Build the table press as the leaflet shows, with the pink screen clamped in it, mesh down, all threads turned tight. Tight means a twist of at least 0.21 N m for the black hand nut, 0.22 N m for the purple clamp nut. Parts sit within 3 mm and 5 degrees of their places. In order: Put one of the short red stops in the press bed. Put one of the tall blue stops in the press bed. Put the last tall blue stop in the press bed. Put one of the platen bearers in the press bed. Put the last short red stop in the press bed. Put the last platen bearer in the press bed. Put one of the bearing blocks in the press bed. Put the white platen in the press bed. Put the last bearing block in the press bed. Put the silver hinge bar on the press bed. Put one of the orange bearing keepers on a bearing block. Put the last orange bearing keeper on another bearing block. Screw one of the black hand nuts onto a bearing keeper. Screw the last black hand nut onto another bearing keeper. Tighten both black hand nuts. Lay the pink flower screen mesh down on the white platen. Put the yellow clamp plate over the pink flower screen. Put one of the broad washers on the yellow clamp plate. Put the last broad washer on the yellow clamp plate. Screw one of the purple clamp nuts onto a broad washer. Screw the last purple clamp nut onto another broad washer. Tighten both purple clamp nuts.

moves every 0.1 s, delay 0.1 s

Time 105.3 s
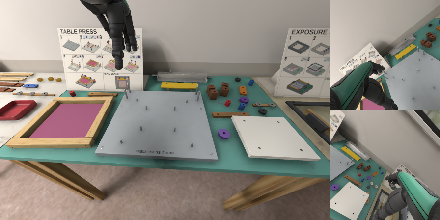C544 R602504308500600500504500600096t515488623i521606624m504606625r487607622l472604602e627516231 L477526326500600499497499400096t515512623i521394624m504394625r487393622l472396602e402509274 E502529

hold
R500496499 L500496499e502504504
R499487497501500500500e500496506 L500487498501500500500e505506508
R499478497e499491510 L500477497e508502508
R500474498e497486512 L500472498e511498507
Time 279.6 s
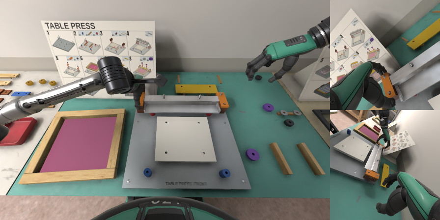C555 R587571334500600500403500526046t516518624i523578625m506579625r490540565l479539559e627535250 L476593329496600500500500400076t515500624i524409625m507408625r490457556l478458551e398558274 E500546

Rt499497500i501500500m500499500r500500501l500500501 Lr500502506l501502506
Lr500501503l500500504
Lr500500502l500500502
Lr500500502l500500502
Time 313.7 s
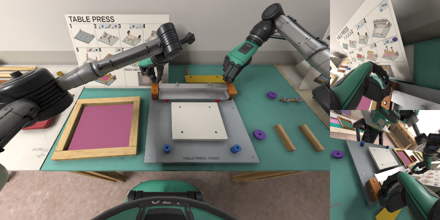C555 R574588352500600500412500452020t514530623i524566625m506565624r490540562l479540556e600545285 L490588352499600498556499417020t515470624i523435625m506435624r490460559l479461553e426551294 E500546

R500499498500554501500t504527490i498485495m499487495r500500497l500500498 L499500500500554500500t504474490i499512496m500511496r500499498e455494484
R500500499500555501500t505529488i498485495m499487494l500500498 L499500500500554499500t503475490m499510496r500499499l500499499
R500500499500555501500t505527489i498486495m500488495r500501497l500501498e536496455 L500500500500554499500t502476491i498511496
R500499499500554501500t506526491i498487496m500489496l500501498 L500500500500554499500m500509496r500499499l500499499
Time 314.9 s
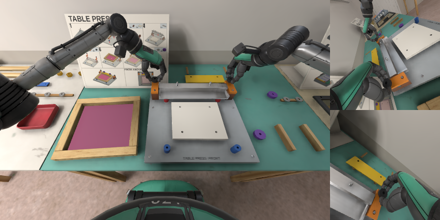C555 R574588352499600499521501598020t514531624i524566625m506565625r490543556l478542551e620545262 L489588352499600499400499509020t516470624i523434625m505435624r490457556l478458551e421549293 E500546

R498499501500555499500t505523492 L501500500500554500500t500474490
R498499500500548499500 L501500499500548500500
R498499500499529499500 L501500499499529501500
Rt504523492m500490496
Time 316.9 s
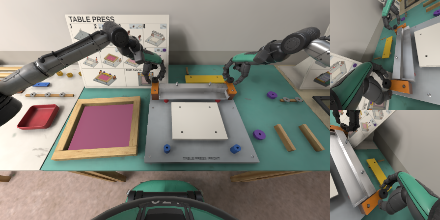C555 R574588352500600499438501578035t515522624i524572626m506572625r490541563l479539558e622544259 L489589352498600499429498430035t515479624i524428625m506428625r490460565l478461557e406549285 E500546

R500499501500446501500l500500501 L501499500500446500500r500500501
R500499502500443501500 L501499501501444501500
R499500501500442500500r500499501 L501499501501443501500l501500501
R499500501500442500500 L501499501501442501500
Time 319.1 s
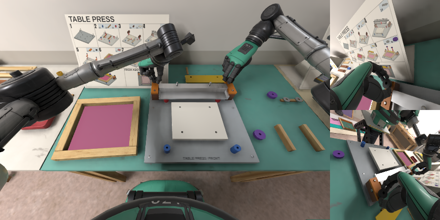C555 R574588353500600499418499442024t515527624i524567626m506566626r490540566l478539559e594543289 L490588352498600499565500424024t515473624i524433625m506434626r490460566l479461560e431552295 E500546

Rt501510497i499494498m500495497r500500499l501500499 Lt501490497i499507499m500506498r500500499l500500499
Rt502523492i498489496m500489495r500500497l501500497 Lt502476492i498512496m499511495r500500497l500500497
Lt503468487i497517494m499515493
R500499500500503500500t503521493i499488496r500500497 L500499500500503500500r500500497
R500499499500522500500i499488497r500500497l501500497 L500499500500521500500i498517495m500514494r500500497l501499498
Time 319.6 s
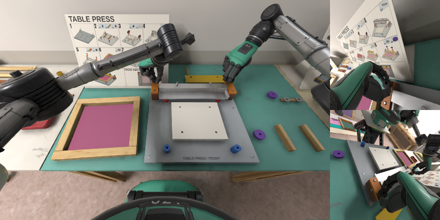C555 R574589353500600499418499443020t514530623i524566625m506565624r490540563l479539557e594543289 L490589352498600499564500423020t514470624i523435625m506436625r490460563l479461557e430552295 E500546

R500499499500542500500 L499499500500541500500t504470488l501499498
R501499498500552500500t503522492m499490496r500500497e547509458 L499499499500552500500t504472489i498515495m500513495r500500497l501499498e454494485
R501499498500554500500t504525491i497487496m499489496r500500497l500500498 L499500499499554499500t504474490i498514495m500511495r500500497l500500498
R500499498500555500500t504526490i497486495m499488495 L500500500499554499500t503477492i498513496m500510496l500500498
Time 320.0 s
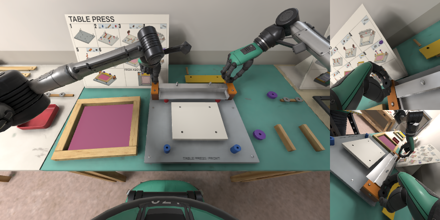C555 R574589352501600498400501507020t514530623i524565625m506564624r491540559l479539554e611546274 L489589352498600499503499400020t515471624i524435625m506436625r490460560l479460554e414550290 E500546

R500499498501555500500t505526490r500501498l500501498 L500500499500554499500t503479493i498512496m500509496r500499497l500500498
R500499498501553501500t505525491 L500500499500553499500t502480494i498511497l500499498
R499499498501551501500t505524492i498487496m500489496r499501499l500501499 L500500500500550499500t502481494m499509497
R499499498500550500500t505523492i498488496m500490496r499501499l500501499 L500500500499549499500r499499499l500499499
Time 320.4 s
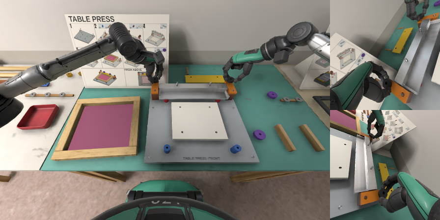C555 R574588352500600499433501574020t514530624i523565625m505564624r490541557l479540552e622544259 L489589352498600499433498425021t515471624i524435625m506436625r490459557l479459552e406549285 E500546

R498499498500549500500t505522492 L499500500499549499500m500508497
R498499498500550500500t504521493r500501499l500501499e501495499 L499500500500550499500
R497499499500553500500m500490496r500501499 L500500500500552499500r500499499
R497499499500554499500 L500500500500553500500
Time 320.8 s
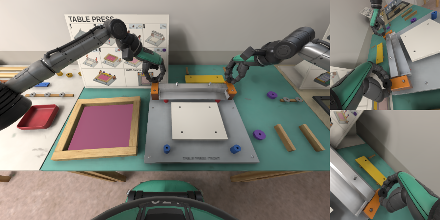C555 R574589352499600498499502600020t514530624i523566625m505564625r490542556l478541551e623543258 L489589353498600499401498488021t515471624i524435625m506436625r490458557l478458551e413550289 E500546

R497499500500555499500 L500500500500554500500
R497499500500555499500 L500500500500554500500
R497499500500555499500e470510540 L500500500499554500500
R497499500500541499500 L500499499499541500500
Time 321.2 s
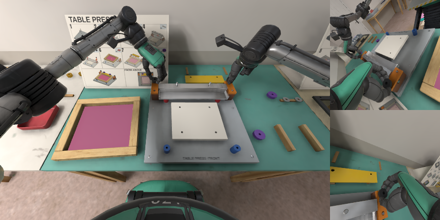C555 R573589352498600500570501571020t514530624i523566625m505564625r490542556l478541551e614548271 L490589353500600499421500561020t515471624i524435625m506436625r490458556l478458551e436545298 E500546

R498498500499520499500 L500499499500520501500
R498498500499505499500
hold
Rt505520493i499488496r500501500
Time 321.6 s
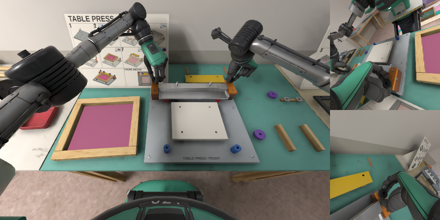C555 R573588352500600499582501558020t514530624i523566625m505564625r490542556l478541551e610548274 L490588352499600499433501574021t515471624i524435625m506436625r490458556l478458551e443542299 E500546

R498499500500499500500t502510498i500494499m500495499 L499499499500499501500t501490498i499505499m500503499
R498499500500497500500t499500500i499500500m500500501r500499500 L499499499500497501500t500501500i500499500m500499500
R498499500500490500500t500499500i499501500m500501500r500499500 L499500500501490500500
R498499500500480500500t500499500i499502500m500502500 L499500500501480500500t500501500i500498500m500498500e470507496
R499499499500467500500t500498500i500502500m500502499 L499500500501467501500t500501500i500497500m500498500
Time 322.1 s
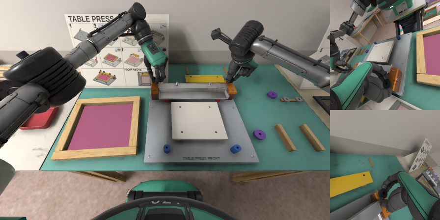C555 R573588352500600499576501565024t514528624i523568625m505566626r490542556l478541551e612547272 L490588352499600499426500567024t515474624i524434626m506435625r490458556l478458551e437544298 E500546

R500499499500453501500t500497500i500503500m500503500 L499500499501453501500t501503500i500496500m500497500
R501500499500445501500t501494500i501505500m501504499r500499502l501498502 L498500499501445500500t501505500i500495500m500495500r500502503l500501503
R501499499501443501500i501503500m501504500r500499506l500498505 L498499499501443499500t501504500r500502506e445507476
R501499499501445501500i501501500m501502500r500499505l500499504 L499499499501445499500t500502500m500497500r500500505l501503504
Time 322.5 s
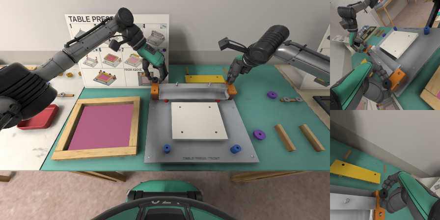C555 R573589352500600498518502598032t514524624i523572625m506570625r490541557l479540552e622544259 L489589352498600499400498507033t515478624i524429626m506431625r490459558l478459553e415549290 E500546

R502499500501449501500l500499503 L501499499501448499500r500500503l501501504
R503499501501452501500r500500502l500501503 L501500499501451499500m500499500r500500502l500500503
R503499502501452502500r500500502e496500509 L501499499501453499500r500500502l500500503
R501500502500452502500r500500502l500500503 L501499499501453500500r500500502e498502498
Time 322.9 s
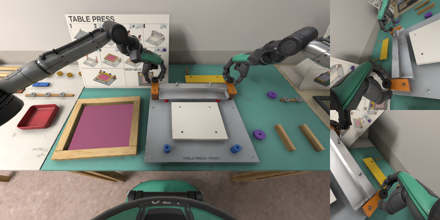C555 R574588352501600499447501585035t515522624i524572625m506572625r490540562l478540557e623543258 L489589352498600499422498438035t515479624i524428626m506428625r490459563l478460557e405548285 E500546

R501499502500449501500r500500502 L500499500501450500500r500500502
R500500501500445500500r500500502 L501500500500446500500r500500502l500500501
R500500501500443500500r500500502l501500501 L501500501500443501500
R499500501500442500500l501500501 L501500500500442501500r500500501e539502520
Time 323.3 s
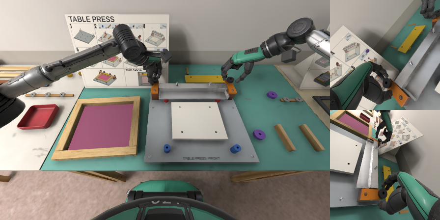C555 R574588352500600499403500525035t515522624i524572625m506572625r490540565l478539559e613546272 L489589352500600498484498401036t515479624i524428626m506428625r490459565l478461559e412550289 E500546

R499500501500442500500 L501500500501443501500
R499500500499443500500 L501499500501444502500
R499499499499460499500 L501499499500461502500
L500499499499483502500
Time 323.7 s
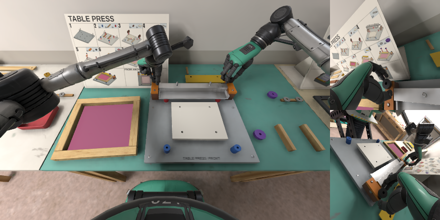C555 R573589353498600500415498448035t515522624i524572625m506572625r490540566l479539560e595544288 L490588352500600500560500420036t515479624i524428626m506428625r490459566l478461559e430552295 E500546

hold
hold
hold
L500500500500500500500
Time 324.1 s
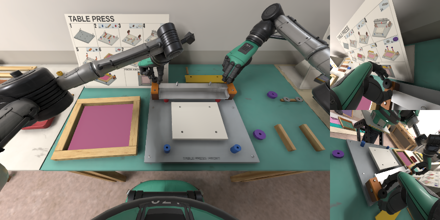C555 R573588353499600499418499442035t515522624i524572625m506572625r490540566l479539560e595543289 L490588352498600499565500424036t515479624i524428626m506428625r490459566l478461559e431552295 E500546

Rt500504500i500495500m500496500 Lt500495500i500505500m500504500
R500499500500499500500t500509500m500495500 Li500506500m500505500
Ri500495500m500495500 Lt500495500i500506500
Rt500503500i500494500m500495500 Lt500496500i500506500m500505500
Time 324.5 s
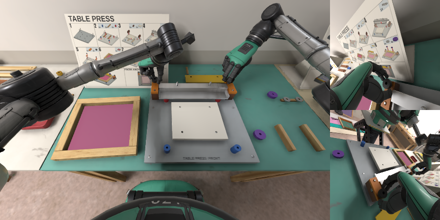C555 R574588353500600499419499442026t515527624i524568626m506568625r490540566l479539560e594543289 L490588352499600499565500424027t515475624i524432626m506432625r490459566l478461559e431552295 E500546

Rt500499500i500497500m500498500 Lt500496500i500501500m500505500
Rt501509497i499495498m500496498r500500499l500500499 Lt500499500
Rt503522493i498490496m499491496r500500497l500500497 Lt501490497i499507498m500503498
Rt503523492 Lt502479493i498513496m499508496r500500497l501500497
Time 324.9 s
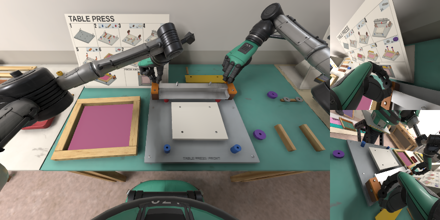C555 R573588353500600499419499442022t515528624i524566625m506565625r490540565l479539559e594543289 L490588352499600499565500424024t515473625i524433626m506435626r490459566l478461559e431552295 E500546

R500499499500508500500t503522493i498488497m500491497r500500497 L500500499500508500500t501480494
R500499499500529500500t503522493r500500497l501501498e528505480 L500500500500528500500m500509497r500500497e473495494
R500499499500546500500t503524492i498487496m500490496l501501498 L500500499500546499500m500508497r500500497l501499498
R500499498500553500500t504526490i498485495m499489495r500500497l501501498 L499500499500553499500t503480494i499512497m500508497l501499498
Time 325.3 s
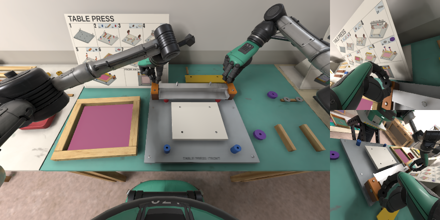C555 R574588353500600499406500465020t514530624i524566625m507565625r490540561l479540556e604545282 L490589352498600499543500410021t514471624i523435625m506436625r490459562l479461556e422550292 E500546

R500500498500555501500t504527489m499488495r500500497l500500498e543503453 L499500499499554499500t503478492i499513496m500509496r500500497l500499498
R500499498500555501500t505526490i498487496m500489496l500500498 L499500499499554499500t503476492i498514496m500510496r500500497l500500498
R500499498500554501500t505525491m500490496r500501497l500500498 L500500499500553499500l500500498e474495486
R499499498500552501500 L500500499500552499500t503477492r500499497l500499498
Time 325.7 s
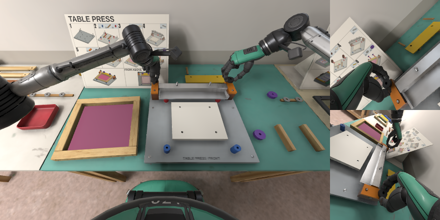C555 R574588352500600498409501541020t513530624i524565625m506564625r491540558l479540553e619545264 L489589352498600498468498405020t515471624i524435626m506436625r490459559l479460554e408549286 E500546

R499499498500551500500t505523492i498488496m499490496l500501498 L499500499500550499500t503478492l500499498
R498499498500550500500t505522492m499491496r499501499 L499500500499549499500t502479493i499514496m500509497
R498500498500549500500t505521493i498489497 L499500500499549499500t502481494i499513496r499499499l500499499
R498500499500550500500r499502499l500501499 L500500500499550499500
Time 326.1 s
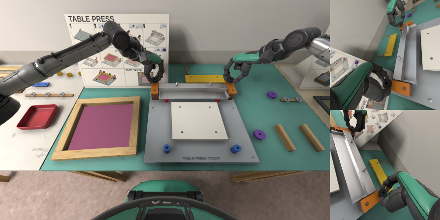C555 R574588352500600498459502591020t514530624i524566625m505565625r490541556l478541551e623542256 L489589352498600499414497450020t515471624i524434626m506436625r490459557l479459551e408549286 E500546

R497499499500551499500t505522492i498488496 L500500500499551499500t502482495m500508497r499499499
R497499500500553499500t504522492i499487496e488507522 L500500500500552499500t502483495i498512497r500499499
R497499500500554499500 L500500500500553499500
R497499501500555499500t504523492m501490496 L500500500500554500500i498511497m499507497
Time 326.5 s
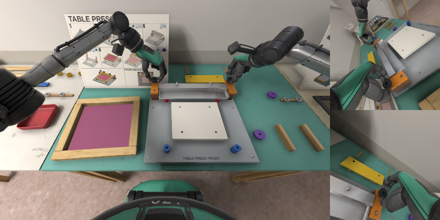C555 R574588352498600499532502595020t514530624i524566625m505565624r490543556l478542551e619545264 L489589352499600499402499521021t515471624i524435626m507436625r490457556l478458551e424548294 E500546

R497499501500553498500i498487496e469510540 L500501500500553500500t502483495
R498499501500537498500 L500500499500536500500t502484495i498510497
R498499501500516499500t506522492 L500500499500516501500m500506498
hold
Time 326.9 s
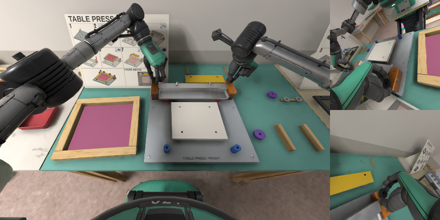C555 R573588352499600500581501559020t512530623i524565625m507565624r490543556l478542551e611548274 L490588352500600499432501573021t515472624i523435626m506437624r490457556l478458551e442542299 E500546

L499500500t502481494i499511497
Lt502479494m500506498
Rt505519494i498489497m499491497 Lt502482495i499509497m500505498
R498499501500499500500t502508498i499496499m500496499 L499500500500498500500t501493498i499504499m500502499
